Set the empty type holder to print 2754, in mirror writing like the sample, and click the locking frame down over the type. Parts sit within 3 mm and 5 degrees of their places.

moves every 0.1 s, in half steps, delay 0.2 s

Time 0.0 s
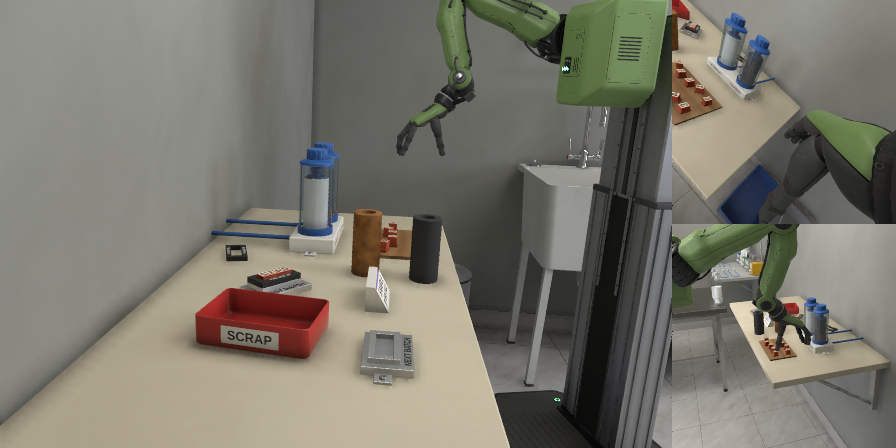C514 R564548659500600500401500484096t515488623i521606624m504606625r487607622e585434696

hold
Rm500498500
Ri498500500m500481499r500489501
Ri496500500m500456485r500458494
Ri495500500m502445462r502436467
Rm502458456r503449447
Ri498500500m502482468r502477457
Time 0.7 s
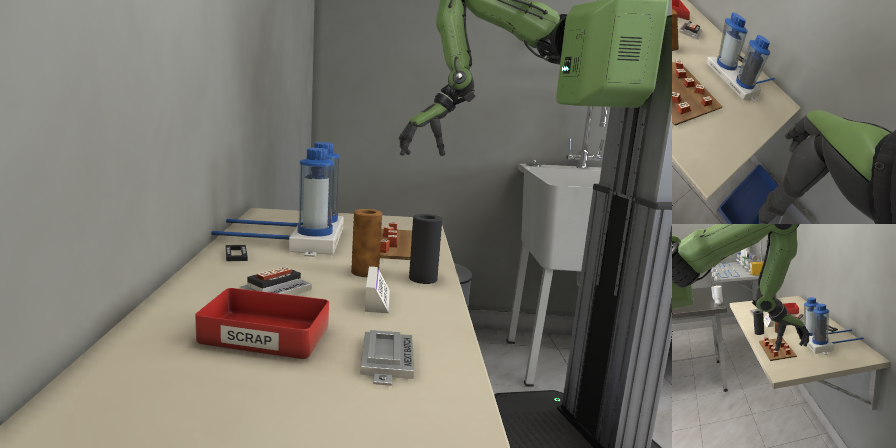C514 R564548659500600500401500484086t515488623i518605624m504573618r487578620e585434696

Rr501496478
Rm500499494r500499493
Rt500501500i500499500m500500496r500500495
R496512513497496494500t500509501i500491501
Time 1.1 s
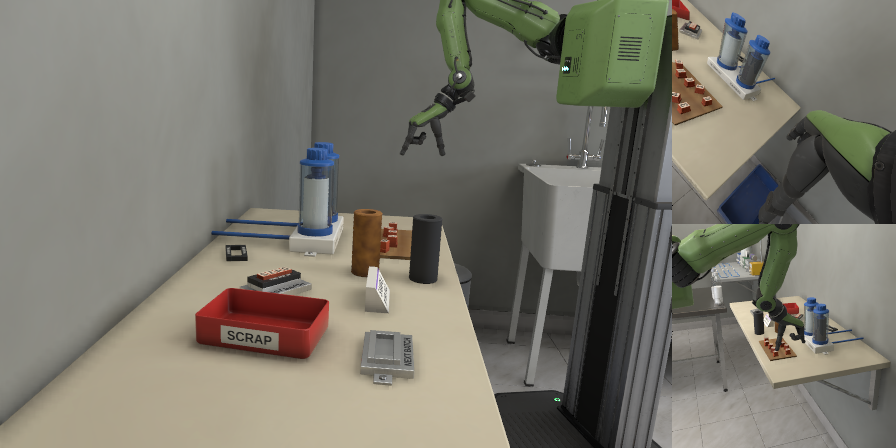C514 R564548659500600500401500484072t515488623i516605624m506544578r490540571e585434696

R490532532493488485500t500513501i500488501m500500498
R485552560488478480500t500515501i500485501
R485564584483468477500t500513500i500486500
R491564601480460479500t500513500i500487500
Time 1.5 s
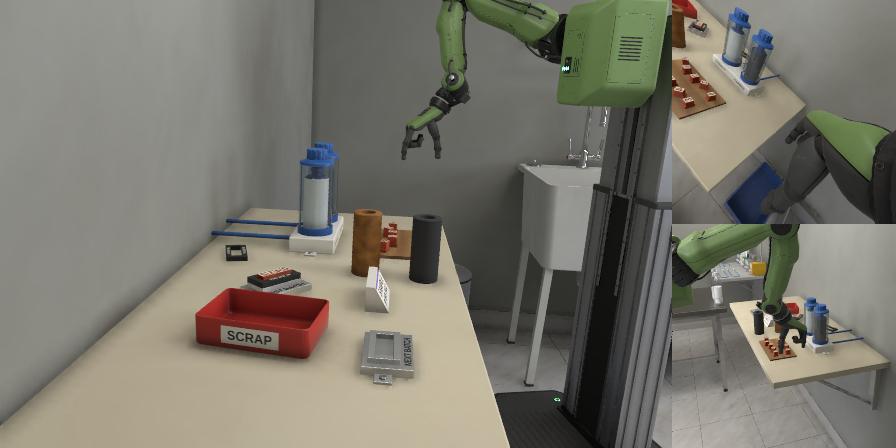C514 R563552663507600497402506479056t515498624i516595625m506544574r490540567e588437703

R501554612479454484500t500514500i500488500
R512540618480452492500t500513500i500488500
R521526624482452499500t500510500i500490500
R528514625487454507500t500507500i500495500
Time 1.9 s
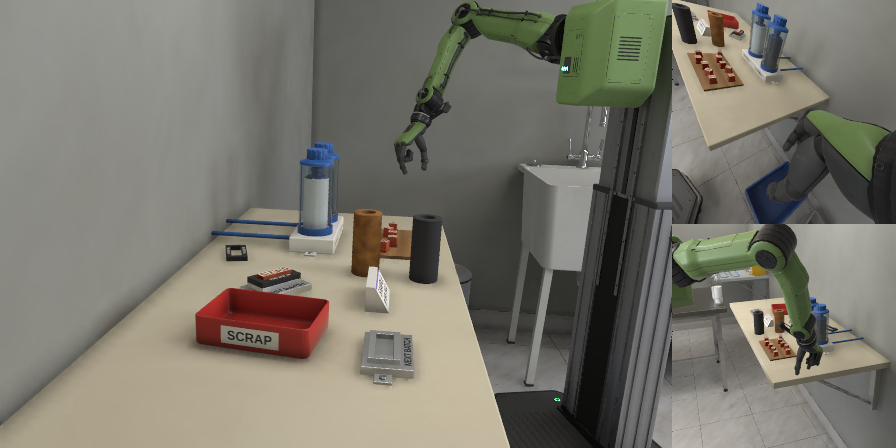C514 R562564684522597488414513450031t515514624i516578625m506544574r490540567e603452723

R534506626490456510500t500501500i499497500
R537498619494458513500t500502500
R537494609498462513500t500505499i500493499r500500499
R531492590500470512500t502520495i503480494m500500497r500500497
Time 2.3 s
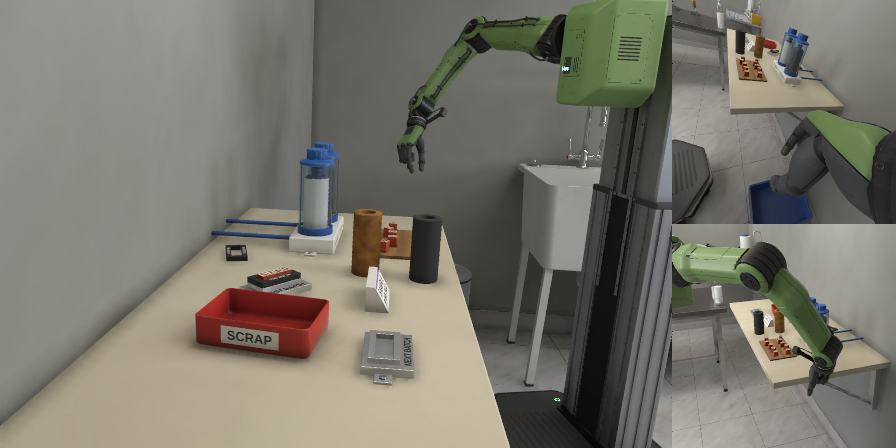C514 R568567711521597485434503425020t515522624i515571625m506544574r490540567e614462731

R525492567502478510500t500507499i501493499m501500500r500500499
R515494538503486506500t500495501i499506501m500500501r500500501
R505498515502494502500
hold
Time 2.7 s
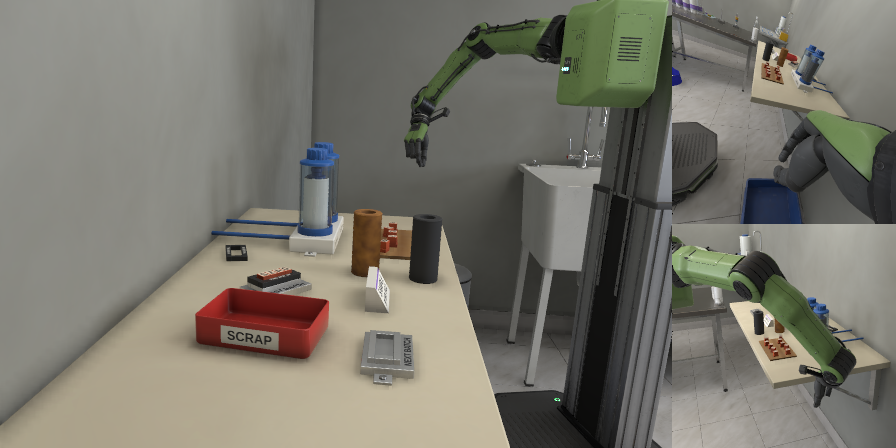C514 R574565728515598488450497414002t516534622i517559623m506543573r490540565e618466733

hold
R500498498
hold
hold
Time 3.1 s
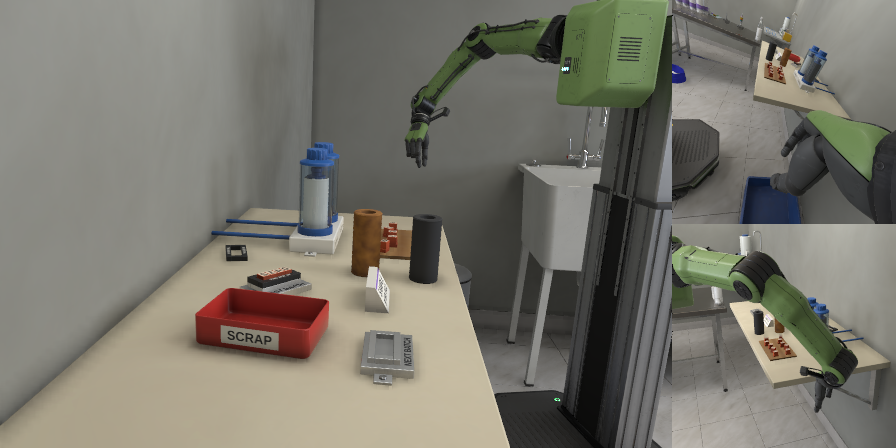C514 R574565729515598489451498413018t515523624i515569625m506544574r490540566e618467733

B499500505
B498500513
B496500523
B494500532
R499498496 B493500541
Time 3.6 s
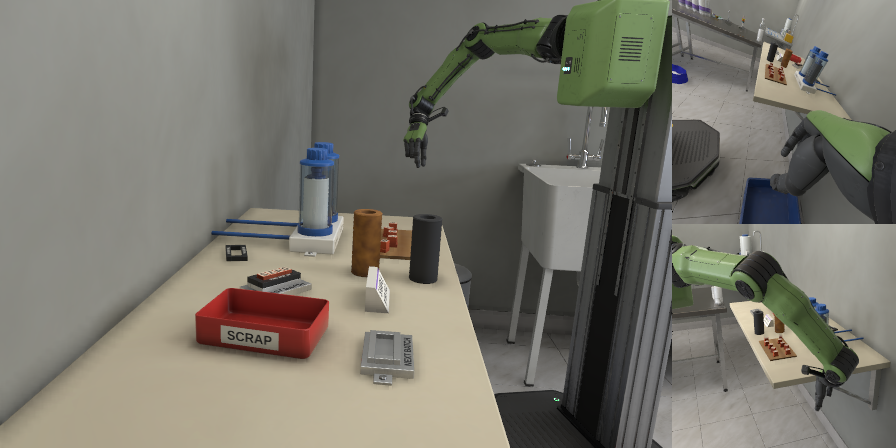C514 R572565727515598489453498412018t515523624i515569625m506544574r490540566e617467732

B492500549
B490499556
R498500498 B489499563
B488499568
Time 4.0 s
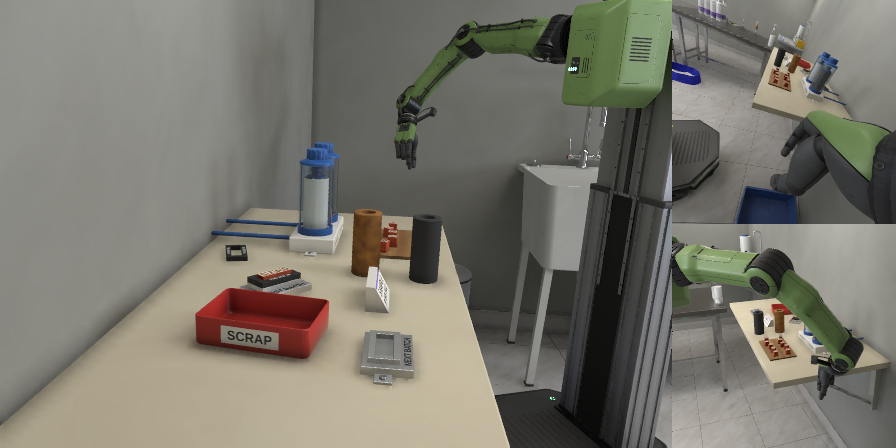C514 R563565714517598491464498407018t515523624i515569625m506544574r490540566e607467726

B487499573
B486499578
B486499582
B485499584
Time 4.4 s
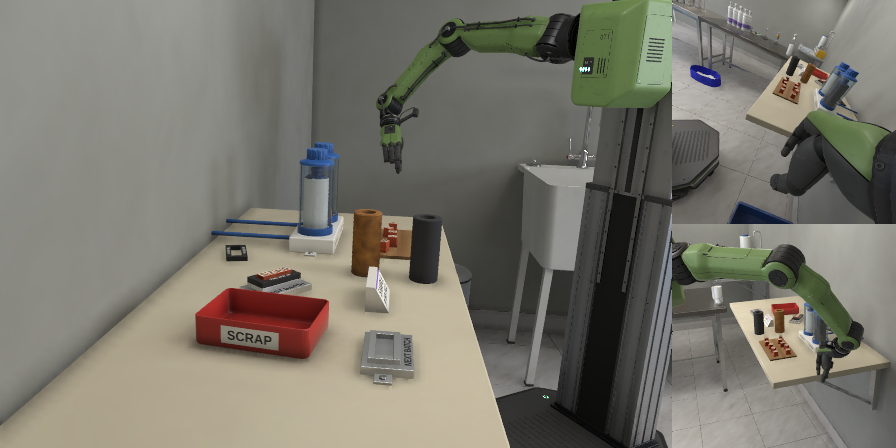C514 R550565690518598495483498401018t515523624i515569625m506544574r490540566e592466712

B485499586
R502498498 B485499587
B485499586
B485499585
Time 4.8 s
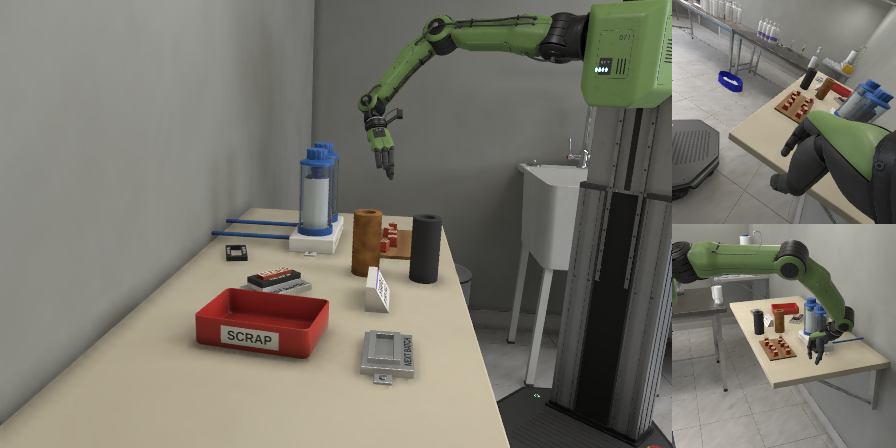C514 R541565660519598499507498400018t515523624i515569625m506544574r490540566e577466691

B485499583
B486499580
R500500502 B487499576
B488499571
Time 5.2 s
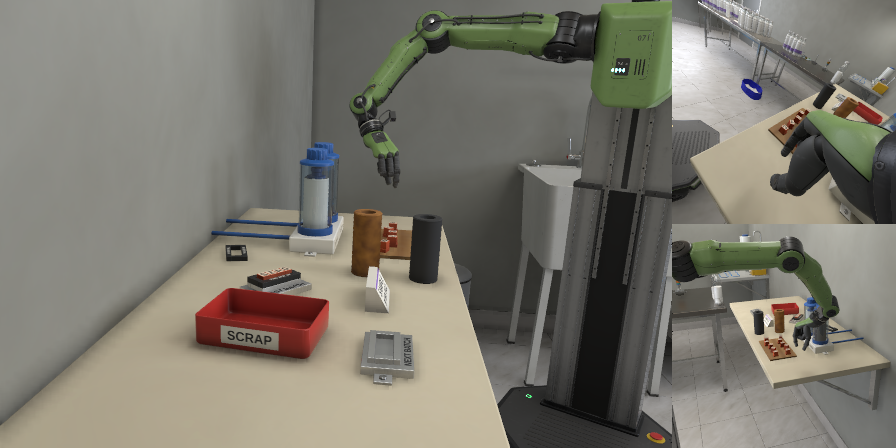C514 R541565628518598504531498405018t515523624i515569625m506544574r490540566e567466666

B489499564
B490499557
B491499550
R500500502 B492499542
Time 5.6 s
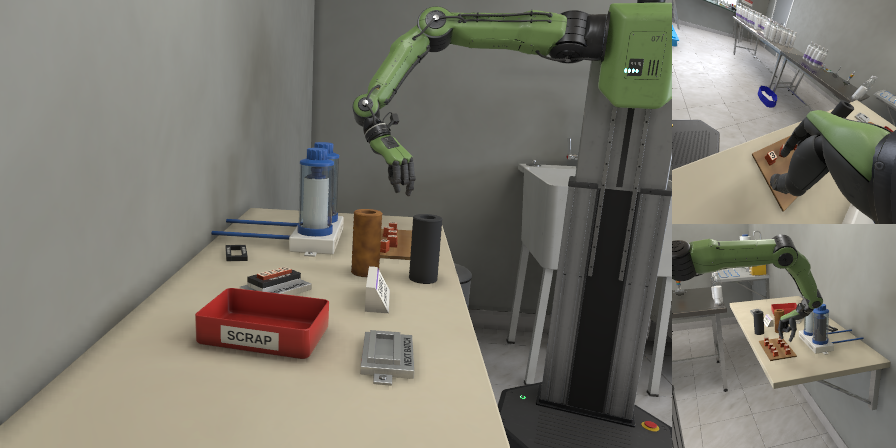C514 R546565602517598507549498413018t515523624i515569625m506544574r490540566e564466644

B494499534
B496499525
B497499516
R498500502
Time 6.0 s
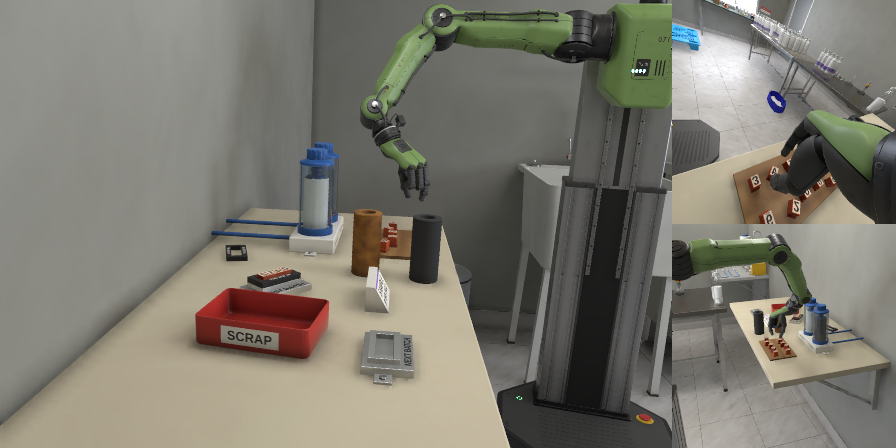C514 R551565588516598509559498419018t515523624i515569625m506544574r490540566e565466631

hold
hold
hold
hold
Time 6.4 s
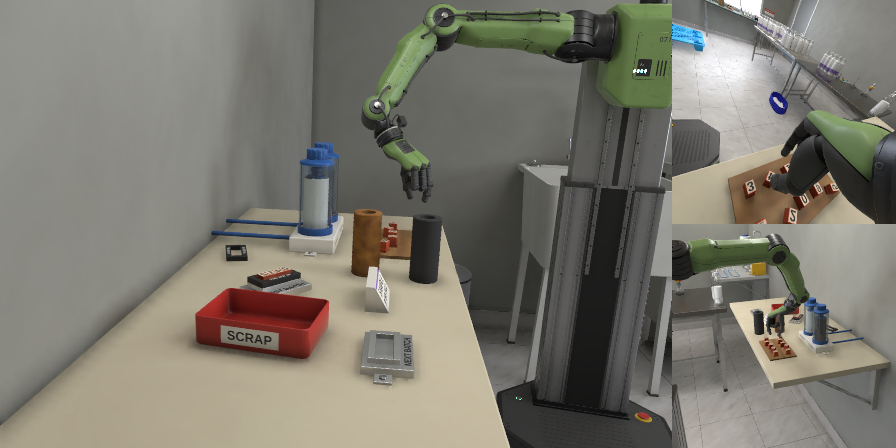C514 R552565586516598510561498421018t515523624i515569625m506544574r490540566e565467628

B500500500
R500508500e500508500
R500524500e500524500
R500542500e500540500
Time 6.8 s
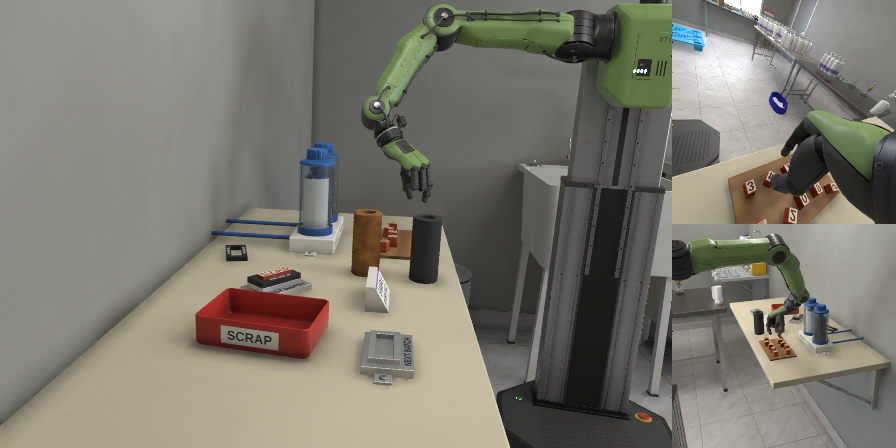C514 R552565586516598510561498420018t515523624i515569625m506544574r490540566e565467628

R500550500e500546500
R500550498e500548500
R500540498e500544500
R500524498e500528500
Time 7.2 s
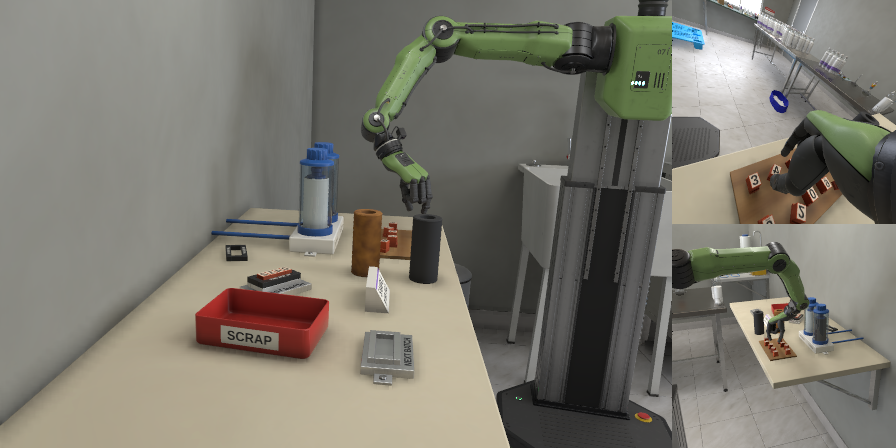C514 R552574587516598510561498420018t515523624i515569625m506544574r490540566e565474628

R500508500
hold
hold
hold
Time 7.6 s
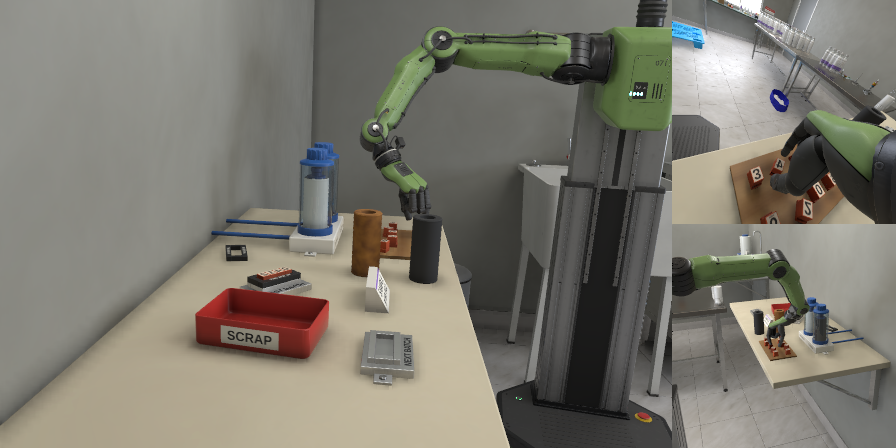C514 R552579586516598510561498420018t515523624i515569625m506544574r490540566e565480628

hold
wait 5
R504502491498498502500
R509506482497498507500
R509510484495498507500
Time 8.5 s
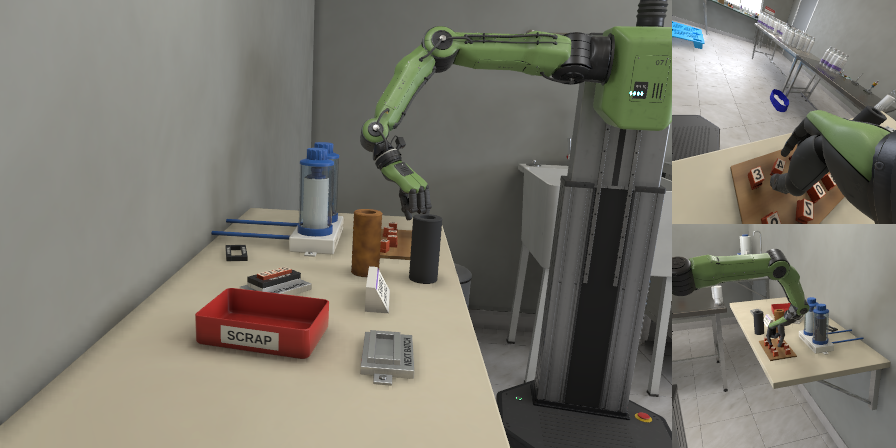C514 R552579586516598510561498421018t515523624i515569625m506544574r490540566e565480628

R505512493495500507500
R502518502496500509500
R503522504496502511500
R502522502496502509500
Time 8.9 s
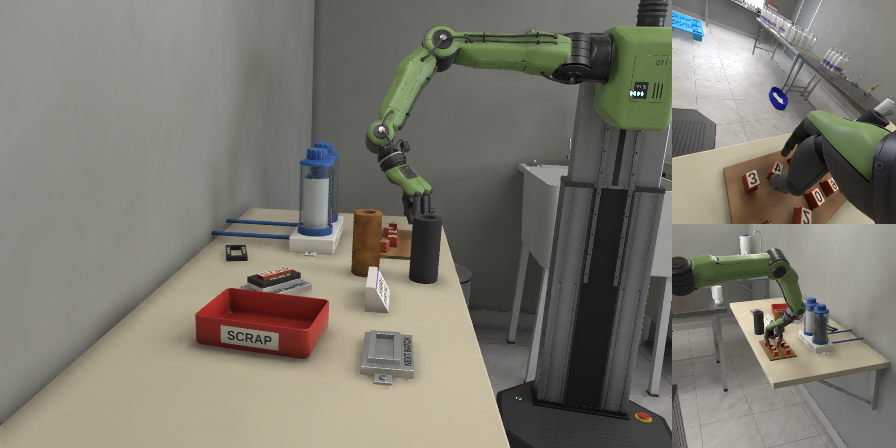C514 R553581584511599507561499421018t515523624i515569625m506544574r490540566e565479628

R502514500497502507500
R502508500
R502502500498500502500
hold
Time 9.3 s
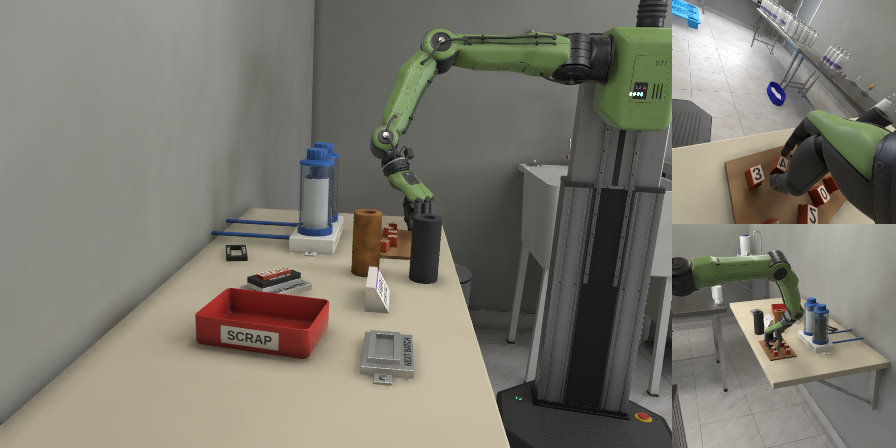C514 R553585584505600504561500421018t515523624i515569625m506544574r490540566e565481630

R500498500
Rt500505500i500498500
Ri500497500
Rt500505500
Rt500504500i500497500
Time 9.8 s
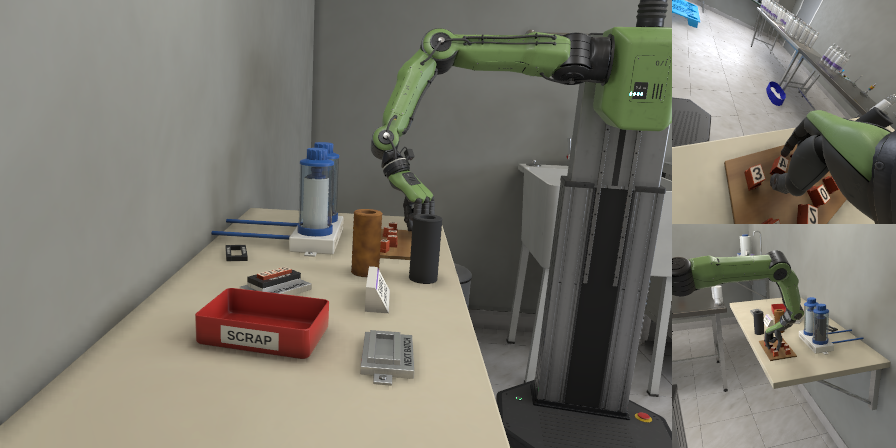C514 R553585584505600504561500421017t515524624i515569625m506544574r490540566e565481631

Rt500504500i500497500
Rt499504500
Rt500504500i500497500
Rt500504500i500496500
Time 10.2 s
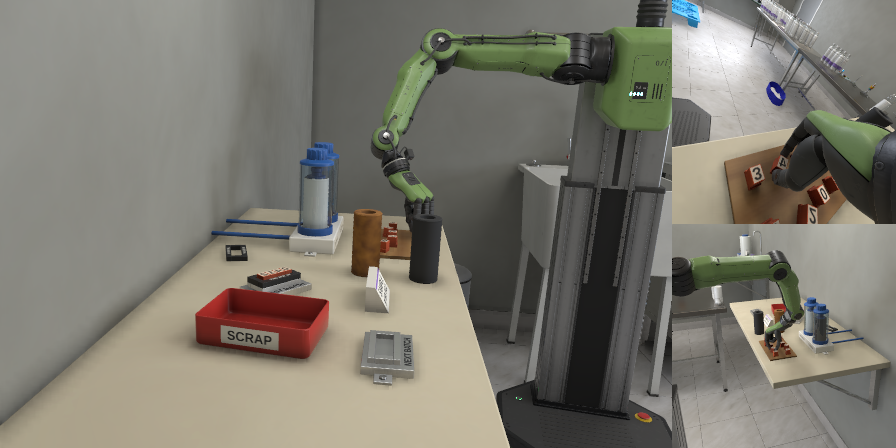C514 R553585584505600504561500421008t516531624i516565625m506543574r490540566e565481631

Rt500503499i500498499
Rt501508497i501492497m500500498r500500498
Rt501514495i502487496m500500497r500500497
Rt501514495i502486496
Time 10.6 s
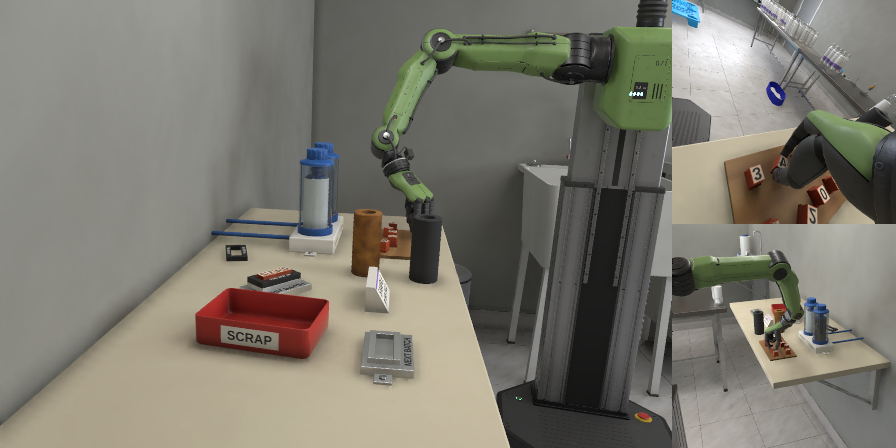C514 R553585584505600504561500421006t515532625i516564625m506544574r490540566e565481631

Rm500500497r500500497
Rm500500497r500500497
Rm500500497
Rm500500497r500500497
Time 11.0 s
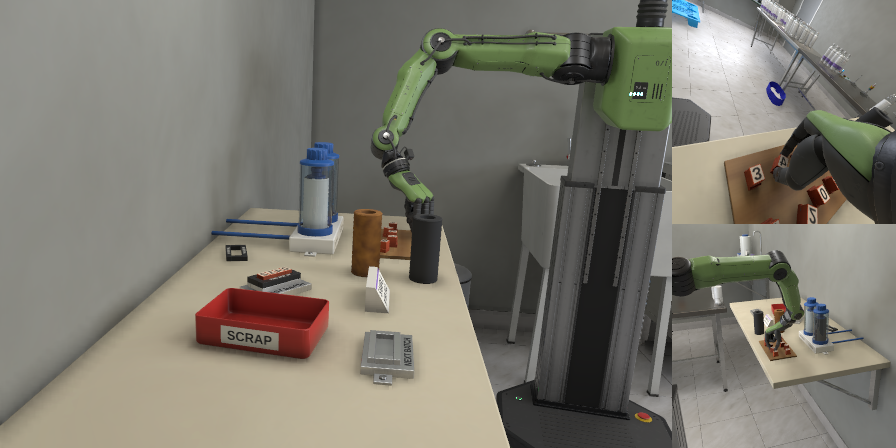C514 R553585584505600504561500421005t515534624i516563625m506544571r490540562e565481631

hold
Rm500500497r500501497
R502492502e500490500
R502478502m500500497r500501498e500476500
R502462500e500462500
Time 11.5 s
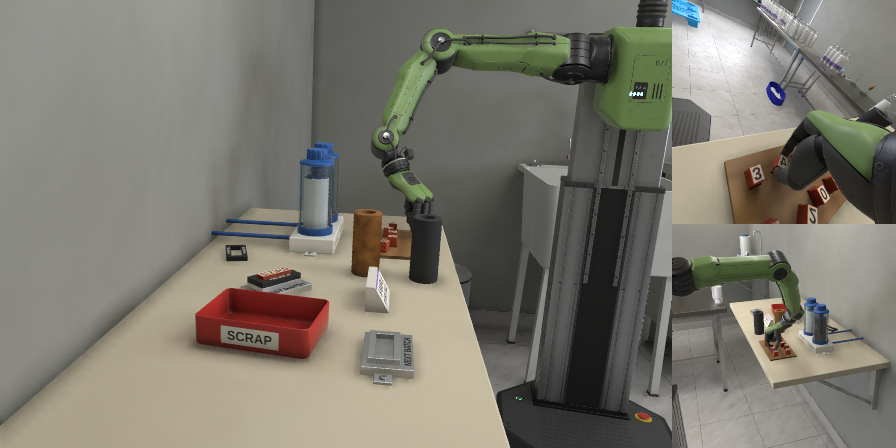C514 R553585584505600504561500421005t515534624i516563625m506544567r490540559e565481631

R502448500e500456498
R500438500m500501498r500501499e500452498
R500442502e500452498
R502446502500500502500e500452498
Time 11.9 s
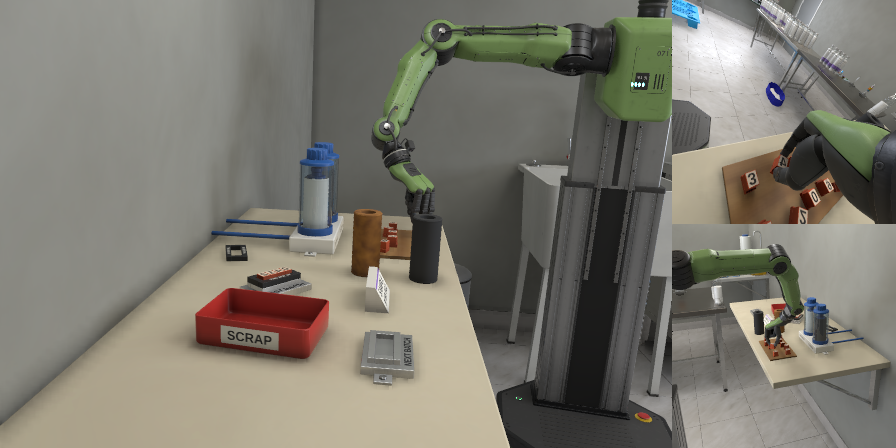C514 R553578584505600504561500421005t515534624i516563625m506544564r490541557e565474630

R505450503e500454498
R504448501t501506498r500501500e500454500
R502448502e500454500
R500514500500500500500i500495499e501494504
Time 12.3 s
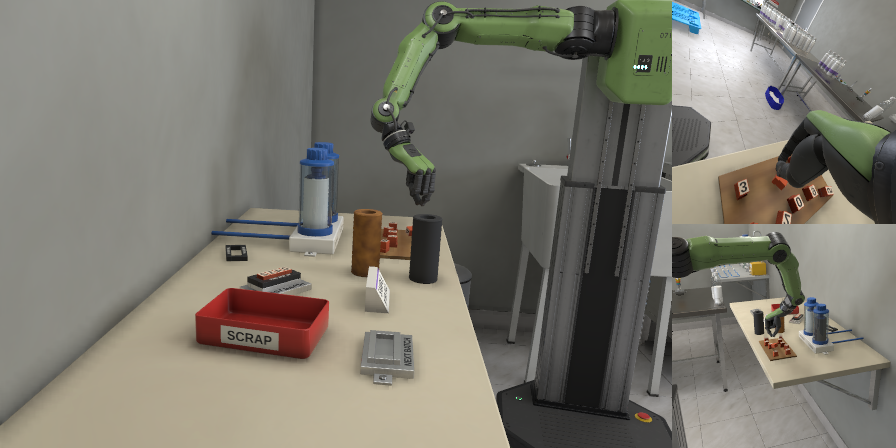C514 R553567584506600504561499421000t516542621i517554622m506545562r490542556e565464630

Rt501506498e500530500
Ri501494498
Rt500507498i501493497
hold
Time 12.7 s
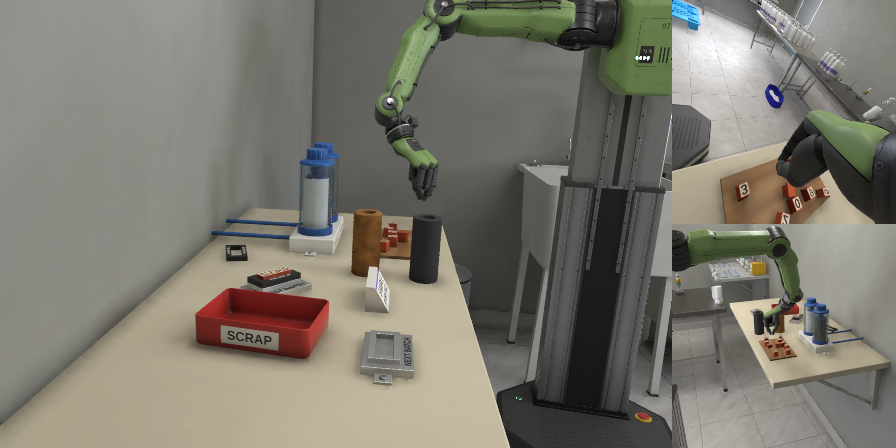C514 R554566585505600504561500421000t516543621i517554623m506545562r490543556e565462631

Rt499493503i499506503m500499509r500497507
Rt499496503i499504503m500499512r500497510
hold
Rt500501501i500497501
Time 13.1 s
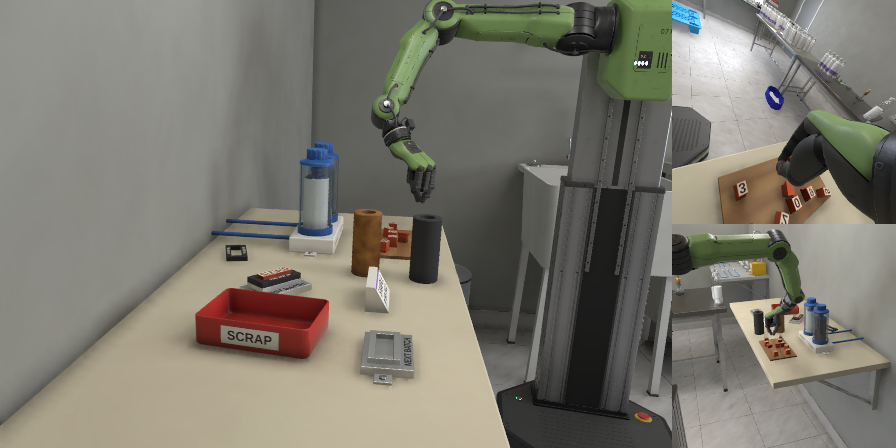C514 R553566584506600504561499421000t515542622i517555623m506544564r490542557e565463630

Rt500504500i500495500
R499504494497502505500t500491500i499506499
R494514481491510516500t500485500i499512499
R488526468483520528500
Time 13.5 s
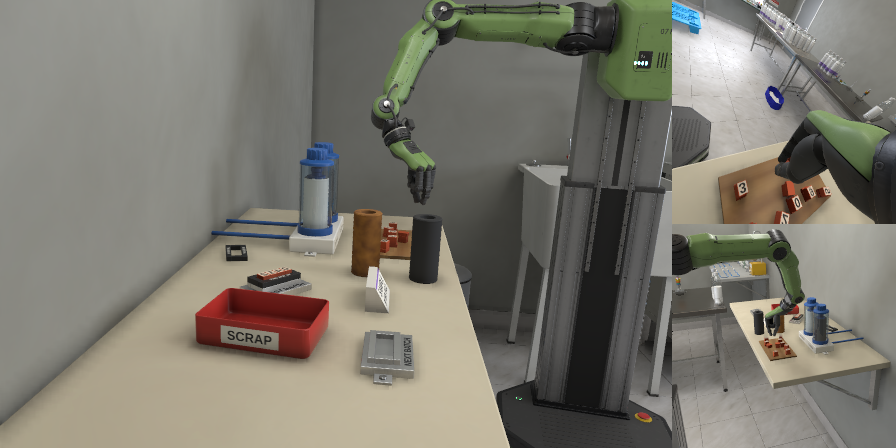C514 R553566584506600504561499421000t515540624i516556626m506544574r490540566e565463630

R484534458479530539500
R482530457478536547500i500503500
R485518462481542548500
R489504472485546548500
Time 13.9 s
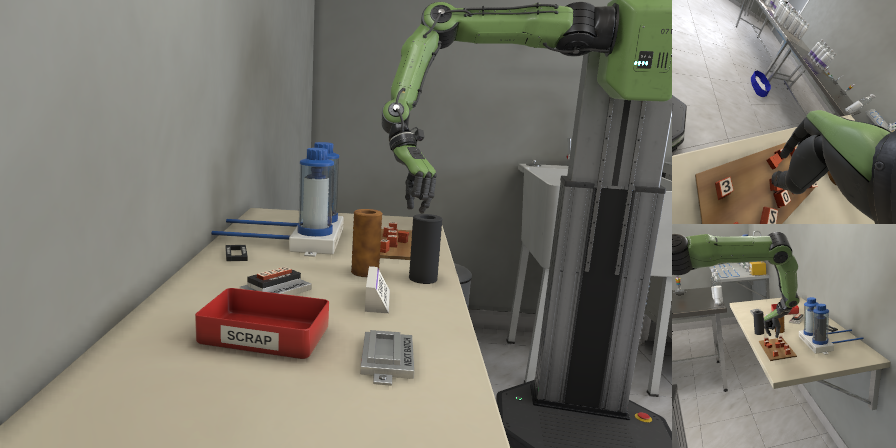C514 R550571578488599494550501414014t515526624i515567625m506544574r490540566e565466637

R490490481488550543500
R492480489489552539500
R493468495490556534500
R494462501493560530500
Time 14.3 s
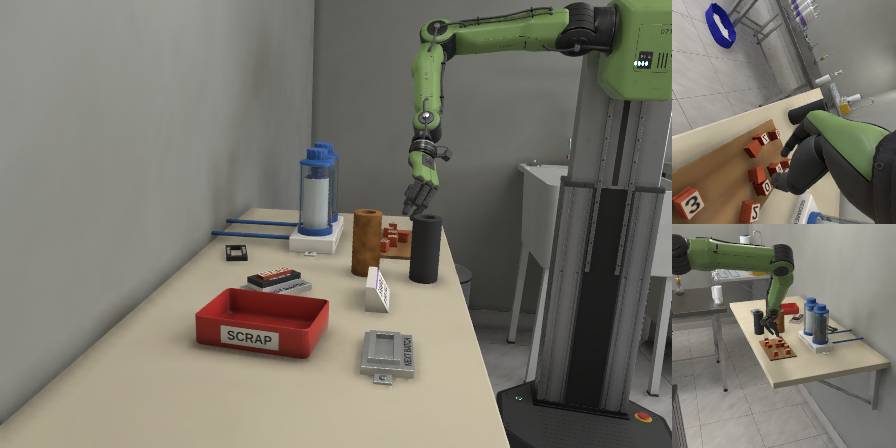C514 R546572572455589494520503402015t515525624i515568625m506544574r490540566e568475648

R497458505496560523500
R499462506499554516500
R499468504500542510500
R496476503501528506500
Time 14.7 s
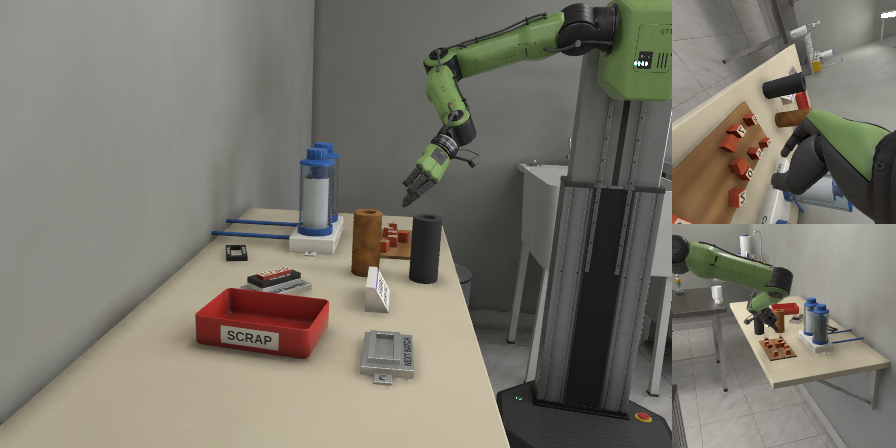C514 R544565572438578512479498402015t515525624i515568625m506544574r490540566e575493656

hold
R496494501500504502500
R498498500
hold
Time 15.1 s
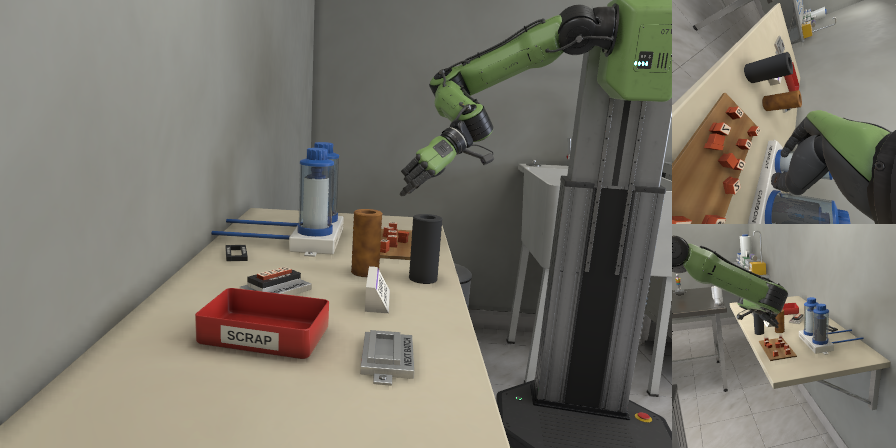C514 R544560573439575526458497409015t515525624i515568625m506544574r490540566e579503655

R500502500
R500512500e500512500
R500530500e498530500
R502546502e500546500
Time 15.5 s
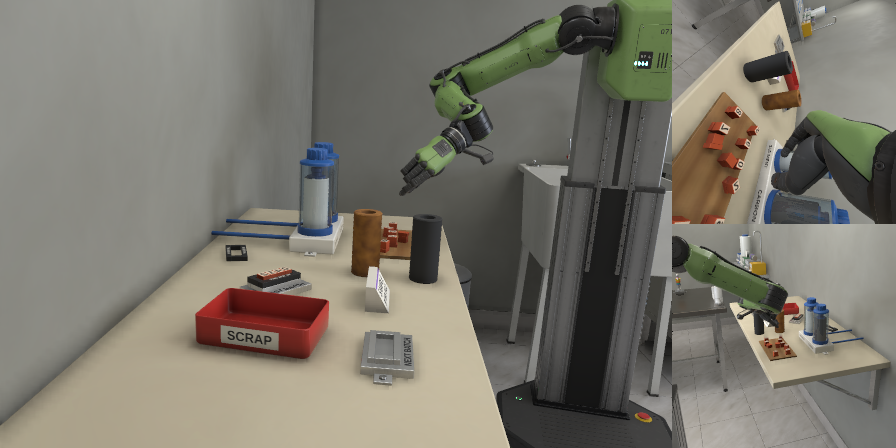C514 R544560574439575526458497409015t515525624i515568625m506544574r490540566e579503655

R502556500e504556501
R502560500e508560500
R500556500e506556501
R500550500e502550500
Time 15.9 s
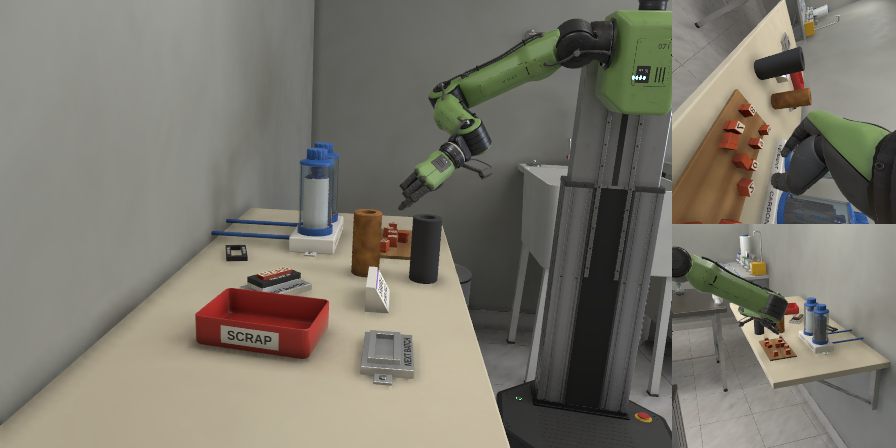C514 R544570574439575526458497409015t515525624i515568625m506544574r490540566e579512655

R500542500e498542500
R502528500e494530499
R502512500
hold
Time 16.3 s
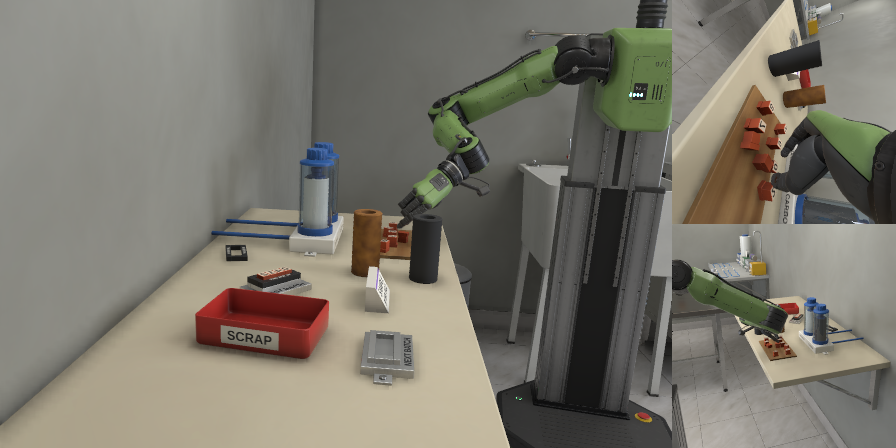C514 R544580574439575526458497409015t515525624i515568625m506544574r490540566e580522655

hold
hold
hold
R500508500502500498500
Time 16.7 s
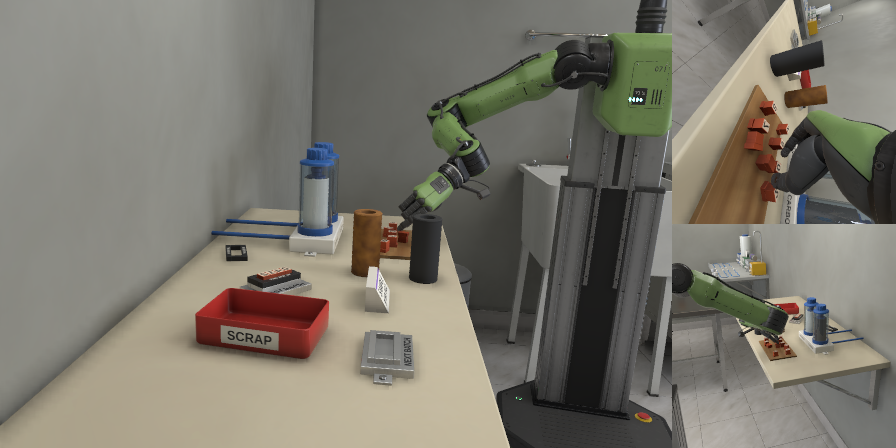C514 R544580574439575526458497409015t515525624i515568625m506544574r490540566e579524655

R502518500
R502524500501500496500
R502524498501500496500
R500520500
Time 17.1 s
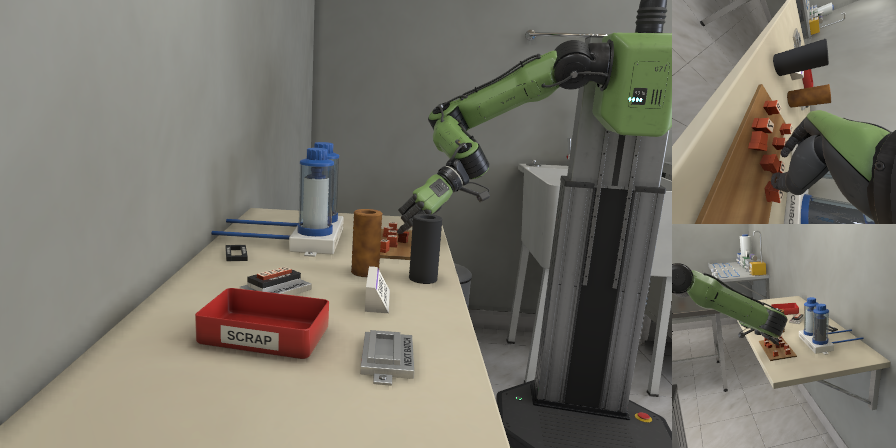C514 R544583574440575526458498409015t515525624i515568625m506544574r490540566e580526655

R500514500502500498500
hold
hold
hold
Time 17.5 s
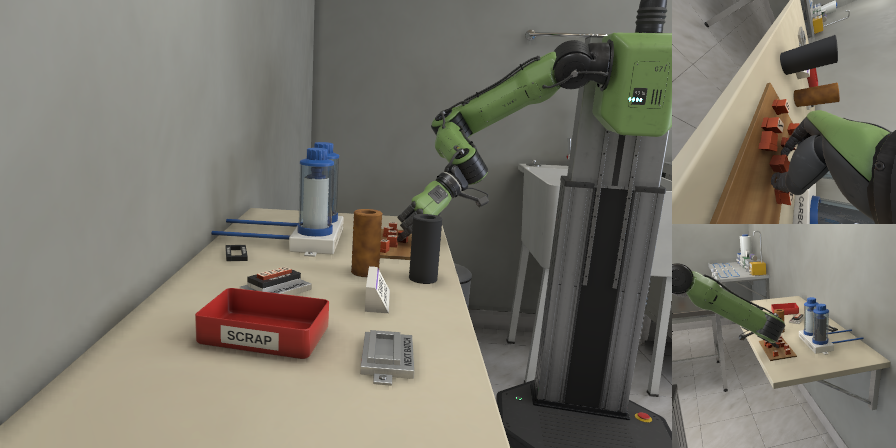C514 R544586574442577527458500409015t515525624i515568625m506544574r490540566e583530655

R500500500t500506500i500496500
hold
Ri500496500
Rt500504500i500495500
Rt500504500
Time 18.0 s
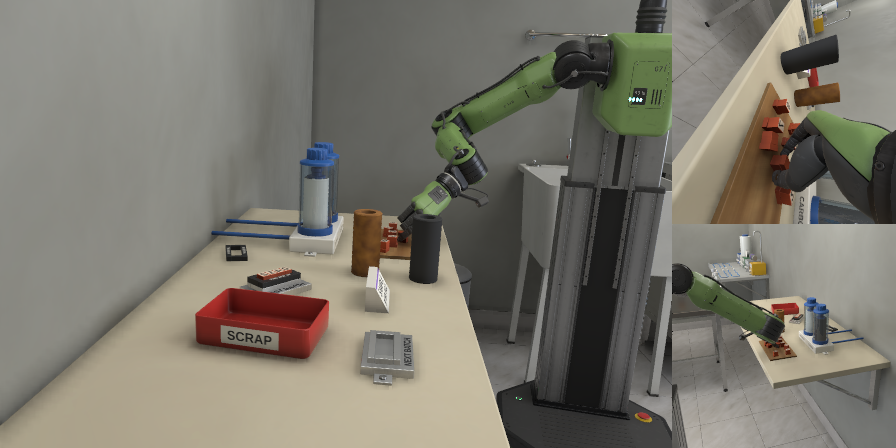C514 R544586574442576527458500409009t515530624i515565625m506544574r490540566e583531655

Rt500504500i500495500
Rt501500500i500498500
Rt501505498i501494498m500500499r500500499
Rt501511496i502488496m500500497r500500497
